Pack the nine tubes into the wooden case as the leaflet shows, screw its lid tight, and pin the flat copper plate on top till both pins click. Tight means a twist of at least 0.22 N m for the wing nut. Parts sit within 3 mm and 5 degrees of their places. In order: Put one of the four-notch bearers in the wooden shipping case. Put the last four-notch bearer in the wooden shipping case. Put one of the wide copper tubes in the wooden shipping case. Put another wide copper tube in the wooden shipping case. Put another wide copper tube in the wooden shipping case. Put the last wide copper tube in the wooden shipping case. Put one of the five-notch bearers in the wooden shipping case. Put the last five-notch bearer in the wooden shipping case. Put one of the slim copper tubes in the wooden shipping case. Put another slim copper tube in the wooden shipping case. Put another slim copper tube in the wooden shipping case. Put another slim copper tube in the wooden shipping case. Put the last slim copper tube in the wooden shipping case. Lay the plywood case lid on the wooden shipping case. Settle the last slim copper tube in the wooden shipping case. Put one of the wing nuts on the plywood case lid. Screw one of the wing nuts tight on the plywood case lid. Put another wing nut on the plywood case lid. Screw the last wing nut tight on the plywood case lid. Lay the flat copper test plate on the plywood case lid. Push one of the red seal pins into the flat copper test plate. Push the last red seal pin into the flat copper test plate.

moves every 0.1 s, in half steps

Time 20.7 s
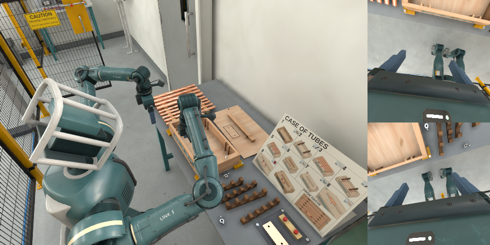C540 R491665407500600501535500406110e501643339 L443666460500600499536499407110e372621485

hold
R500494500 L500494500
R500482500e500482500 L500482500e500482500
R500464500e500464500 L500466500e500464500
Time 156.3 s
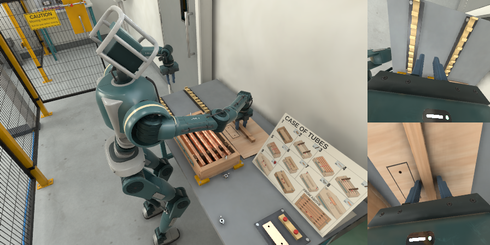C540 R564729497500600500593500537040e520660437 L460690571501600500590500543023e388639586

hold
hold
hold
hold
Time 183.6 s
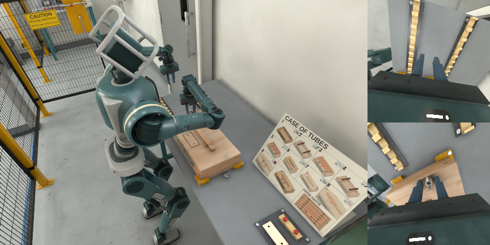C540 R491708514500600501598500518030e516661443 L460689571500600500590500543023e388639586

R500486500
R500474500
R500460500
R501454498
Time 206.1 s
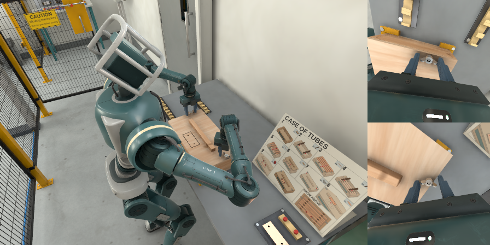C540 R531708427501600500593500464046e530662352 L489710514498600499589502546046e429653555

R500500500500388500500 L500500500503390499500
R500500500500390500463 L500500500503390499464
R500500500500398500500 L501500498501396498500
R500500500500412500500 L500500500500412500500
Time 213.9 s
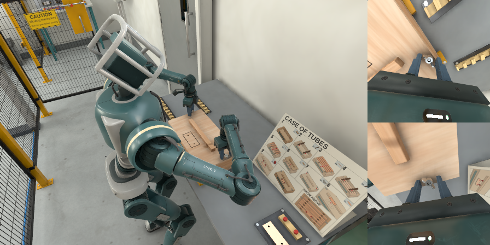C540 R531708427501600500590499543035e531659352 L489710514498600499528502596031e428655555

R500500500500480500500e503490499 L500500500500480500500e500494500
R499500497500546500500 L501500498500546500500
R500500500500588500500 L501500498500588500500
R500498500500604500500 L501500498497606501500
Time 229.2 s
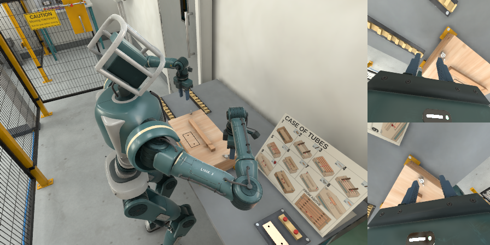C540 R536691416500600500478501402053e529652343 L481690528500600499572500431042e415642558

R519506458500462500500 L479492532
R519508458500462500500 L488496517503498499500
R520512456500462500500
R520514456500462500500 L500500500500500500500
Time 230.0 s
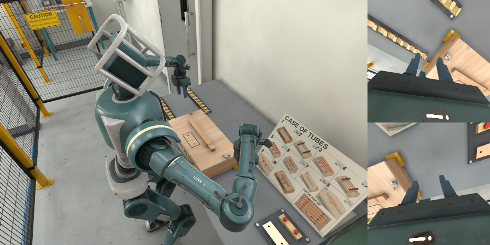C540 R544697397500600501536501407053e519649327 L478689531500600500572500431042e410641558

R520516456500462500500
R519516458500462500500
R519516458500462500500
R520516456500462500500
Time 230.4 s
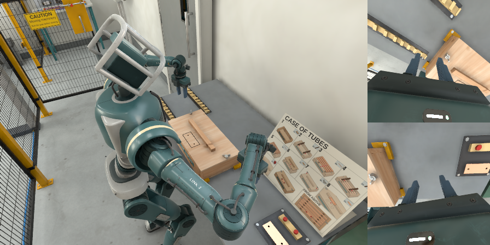C540 R549700387500600501561501421053e514647321 L478689531500600500572500431042e410641558

R518516455500462500500
R517516457500462500500
R519514458500462500500
R519516458500462500500
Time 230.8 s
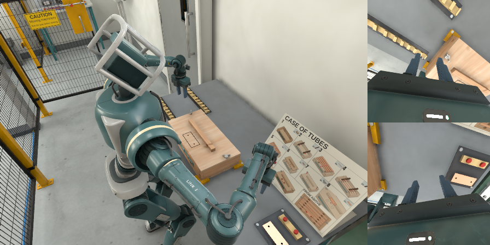C540 R553703378500600501581501441053e509645317 L478689531500600500572500431042e410641558

R519516458500462500500
R520516456498462499500
R520516456498462499500
R520516456500462500500
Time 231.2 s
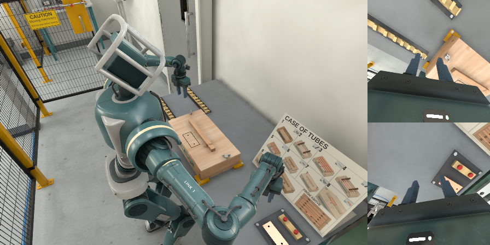C540 R556707370500600500593500463053e506643315 L478689531500600500572500431042e410641558

R520514456500462500500
R518514455500462500500
R517516457501462498500
R519516458501460498500
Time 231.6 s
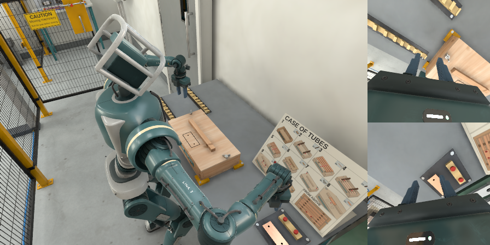C540 R561710359500600500600500495053e504642313 L478689531500600500572500431042e410641558

R520516456500460500500
R520516456500462500500
R519516458500462500500
R519516458500462500500
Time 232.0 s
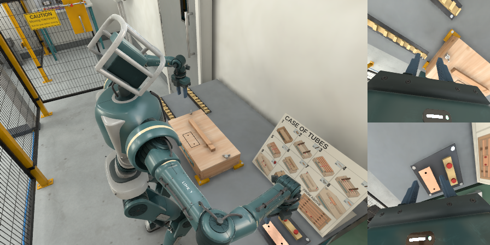C540 R565714349500600500597500524053e503642312 L478689531500600500572500431042e410641558

R519518458500464500500
R515522467500472500500
R508526482500482500500
R503518493
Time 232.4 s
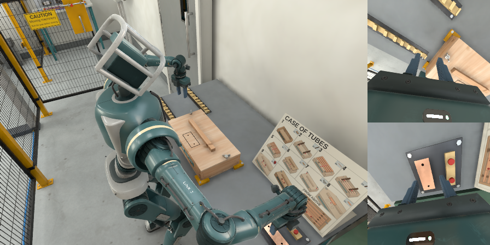C540 R568719344500600500591500541053e503643312 L478689531500600500572500431042e410641558

R502506496
hold
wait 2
R500500500500498500500
hold
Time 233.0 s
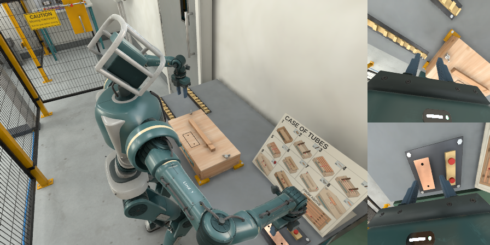C540 R568719343500600500591500542053e503643313 L478689531500600500572500431042e410641558

hold
R492514499
R486528496
R489534495
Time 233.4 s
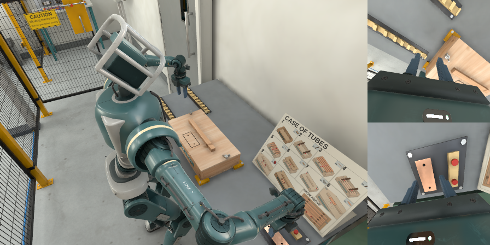C540 R567722343500600500591500542053e503643312 L478689531500600500572500431042e410641558

R495534498
R496530498
R498520499
R500510500501500498500
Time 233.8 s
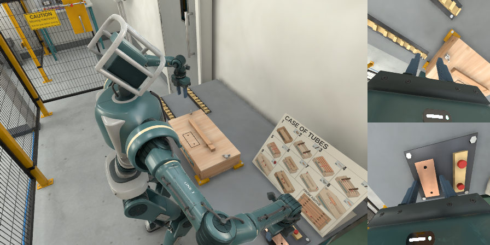C540 R566728342500600500591500542053e503645313 L478689531500600500572500431042e410641558

hold
hold
hold
R500498500500500500476
hold
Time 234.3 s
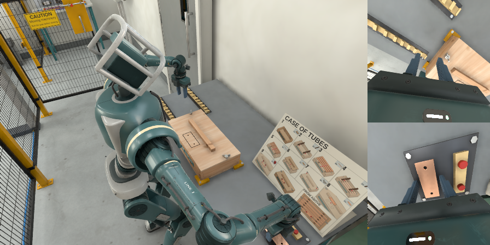C540 R566728342500600500591500542051e503645313 L478689531500600500572500431042e410641558

hold
hold
hold
hold
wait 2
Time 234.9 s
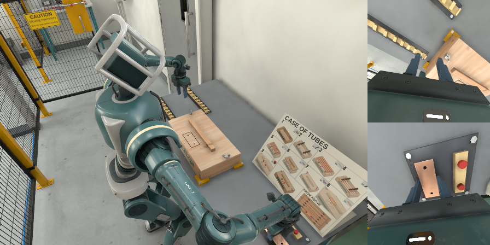C540 R566728342500600500591500542039e503645313 L478689531500600500572500431042e410641558

R501480503
R501456503
R497428507
R491410516
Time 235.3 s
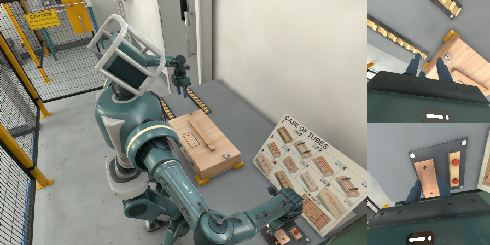C540 R566717344501600500591499542039e501642311 L478689531500600500572500431042e410641558

R481404533
R471412550
R459430567
R450450581
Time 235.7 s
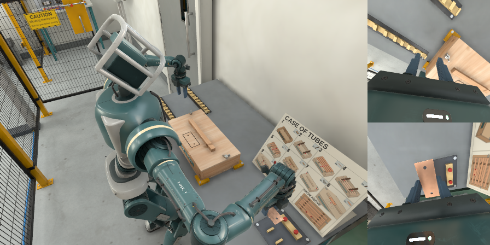C540 R559701354501600500591499542039e499638309 L478689531500600500572500431042e410641558

R446470590
R444486593
R444496595
R442498594e539520526
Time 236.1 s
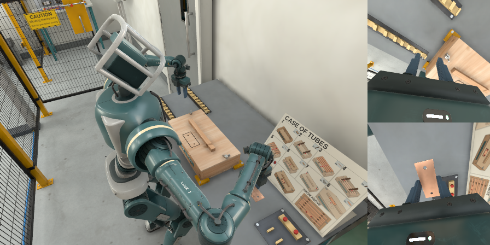C540 R546697376501600500591499542039e503641312 L478689531500600500572500431042e410641558

R442500594e544522533
R443500593
R443500593
R442498594
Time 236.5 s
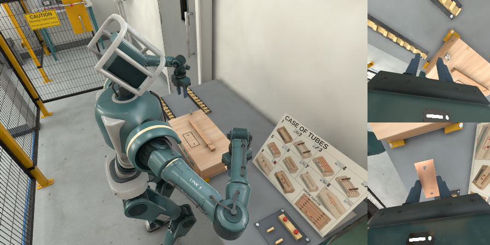C540 R533697396501600500591499542039e514647322 L478689531500600500572500431042e410641558

R442500594
R441500592
R441500592e555530597
R441498592e549526604
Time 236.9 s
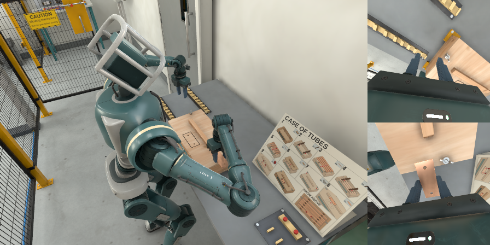C540 R521697414500600500591500542039e527655341 L478689531500600500572500431042e410641558

R440498593e545512613
R439500591e538496614
R437500590e532478618
R437500590e520486619
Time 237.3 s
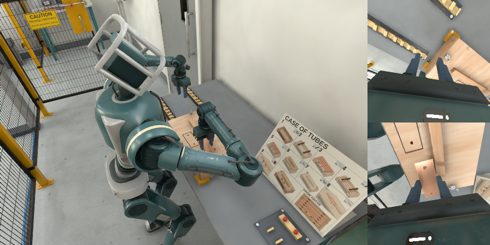C540 R506697437501600500591500542039e535655366 L478689531500600500572500431042e410641558

R438502588e505502619
R438506588
R442512584
R447522573
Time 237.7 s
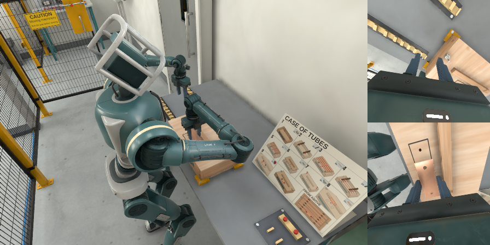C540 R493699456500600500591500542039e534656391 L478689531500600500572500431042e410641558

R465528548
R483530523
R494518508
hold
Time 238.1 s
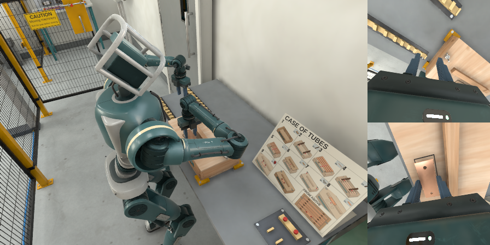C540 R490704460500600500591500542039e531660399 L478689531500600500572500431042e410641558

R500500500
hold
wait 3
R500512500501502498500
R500522500
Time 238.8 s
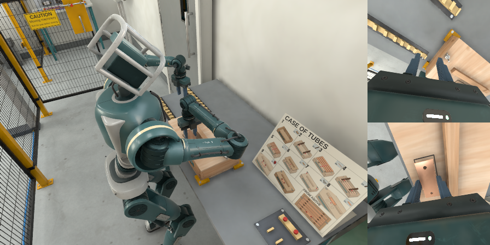C540 R490705460501600500591499541039e531660399 L478689531500600500572500431042e410641558

R500522500501500498500
R502516501
R500512500
R500510500500500500510
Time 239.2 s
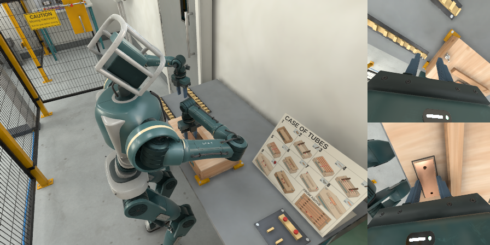C540 R490709461501600501591498541039e531662398 L478689531500600500572500431042e410641558

R500506500500500500509
hold
hold
R498498499
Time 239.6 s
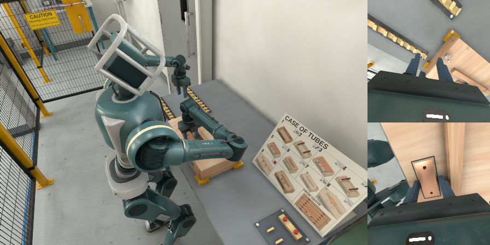C540 R490710461501600501591498541048e531662398 L478689531500600500572500431042e410641558

R499482497
R503458497
R515432487e514460493
R526418472500500500482e528426473
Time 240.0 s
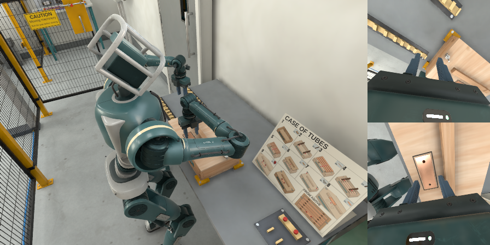C540 R492699458501600501591498542048e532658398 L478689531500600500572500431042e410641558

R546432448e530430439
R562456432e522464409
R571484420e511486393
R575502418e502494384
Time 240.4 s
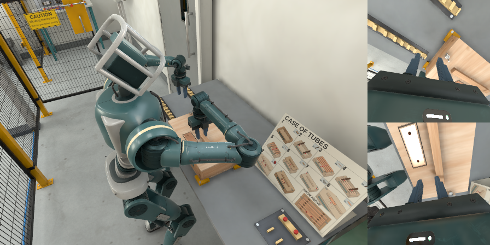C540 R505691443501600501591498542030e537648380 L478689531500600500572500431042e410641558

R573514417
R572520419
R572522419497500501500
R574522419
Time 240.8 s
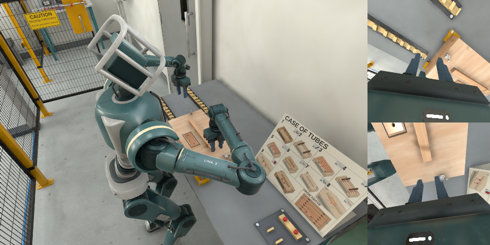C540 R521695425500600501591499542030e534648354 L478689531500600500572500431042e410641558

R575522418
R575522418
R572522419
R571522420
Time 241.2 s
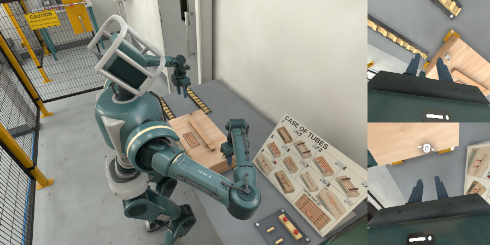C540 R537700407500600500591499542030e525647335 L478689531500600500572500431042e410641558

R574522419
R575522418
R575522418e470488464
R572522419e477488474
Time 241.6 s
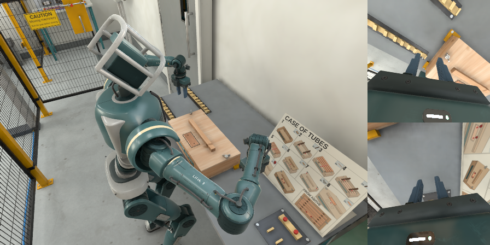C540 R554705389500600500591500542030e517645325 L478689531500600500572500431042e410641558

R574520419500500500500e482492481
R572522419e488498488
R572522419e493498492
R572522419498498499500
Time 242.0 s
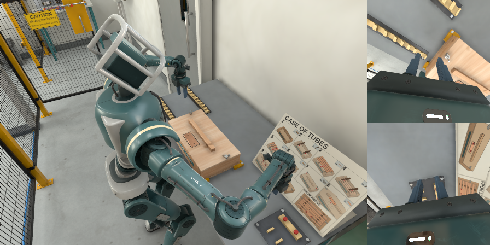C540 R570709371500600500591500542030e514644322 L478689531500600500572500431042e410641558

R572522425
R564524432
R544524452
R524524476
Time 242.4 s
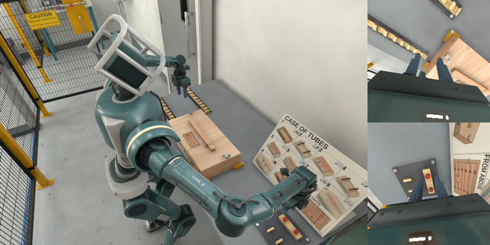C540 R581714358500600500591500542030e516646323 L478689531500600500572500431042e410641558

R510514493
hold
R499500502
hold
hold
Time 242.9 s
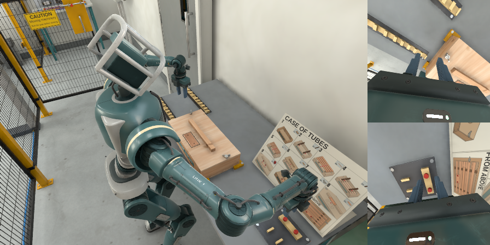C540 R582716358500600500591500542030e517647324 L478689531500600500572500431042e410641558

hold
hold
R495516496
R491534491500502500500
R491542491
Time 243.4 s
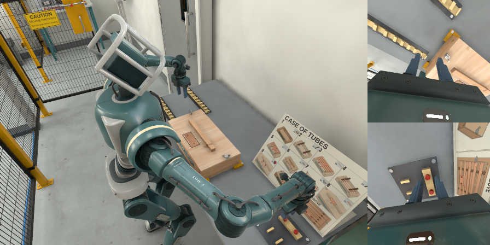C540 R581720357500600500591500542030e516647324 L478689531500600500572500431042e410641558

R495540496
R497534501
R499524502
R500512500
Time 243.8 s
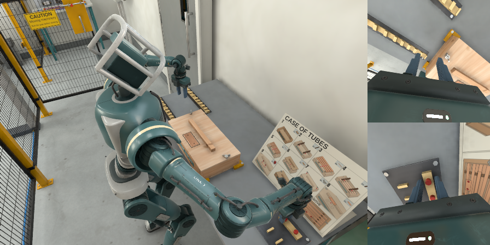C540 R580727357500600500591500542030e516650325 L478689531500600500572500431042e410641558

hold
hold
R500498500502500501477
hold
R500500500
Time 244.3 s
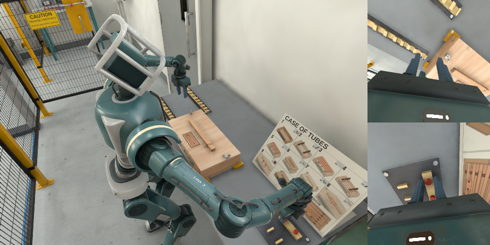C540 R580727357500600501591500542024e516650325 L478689531500600500572500431042e410641558

hold
hold
hold
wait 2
R500480500
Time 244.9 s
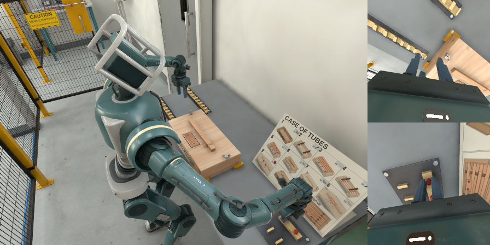C540 R580727357500600500591500542014e516650325 L478689531500600500572500431042e410641558

R499456502
R498428505 L500500500
R492410512
R480404524498500499500
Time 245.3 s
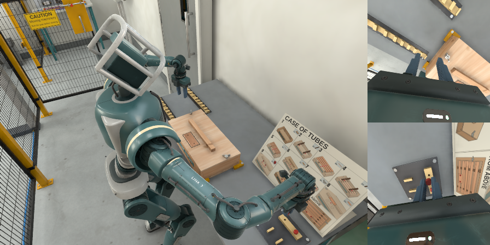C540 R580715358500600501591499542014e514646322 L478689531500600500572500431042e410641558

R467408538
R455424556
R443444568e501482498
R436464578
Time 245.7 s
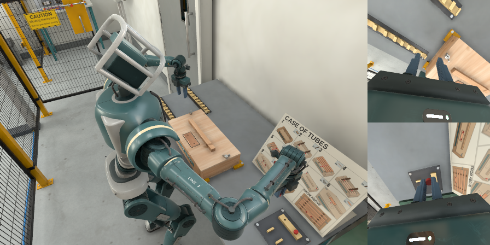C540 R570696369501600500591499542014e513641320 L478689531500600500572500431042e410641558

R432480581
R429494584
R428500586
R428500586
